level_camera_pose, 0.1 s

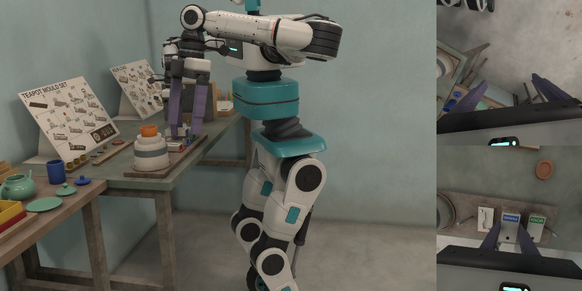R -184 422 1643, -1 100 0, 28 1 96, 45. L -103 263 1079, -18 98 -10, 49 0 -87, 128. Base. Camera 496, -2 29 96, 100 6 0
R454605661499600500528501596045 L474566520482598490549500413128 B500500500

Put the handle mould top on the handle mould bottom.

R454607661499600500527500596036
